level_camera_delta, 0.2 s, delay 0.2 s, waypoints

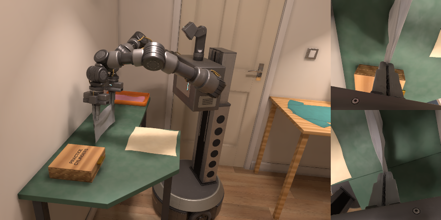R -265 499 1197, -2 99 -13, -99 0 16, 2. L -298 498 999, -3 99 -17, 99 0 -17, 2. Base. Camera 642, 3 40 92, 100 -7 0

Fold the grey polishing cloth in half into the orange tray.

R547483501502517499499 L518484509501517499499 B500500500
